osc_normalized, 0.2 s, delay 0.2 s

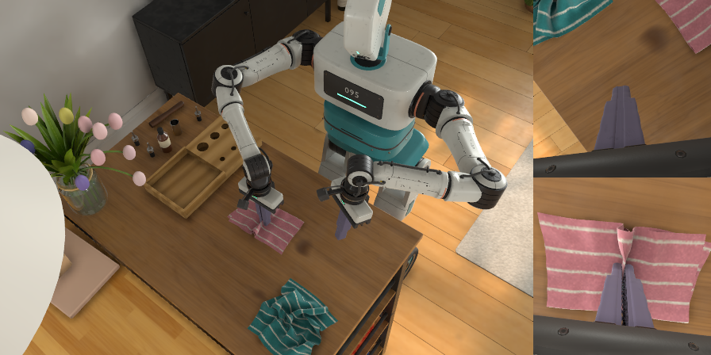R 519 -53 954, 0 0 -100, 0 -100 0, 3. L 480 194 1063, 16 -8 -98, -43 -90 0, 0. Base. Camera 1119 609 2344, -42 -44 -80, -63 77 -9

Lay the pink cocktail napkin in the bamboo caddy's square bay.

[-0.001, 0.000, 0.180, 0.000, 0.000, 0.000, 0.91, 0.000, 0.000, 0.000, 0.000, 0.000, 0.000, 1.00, 0.000, 0.000, 0.000]
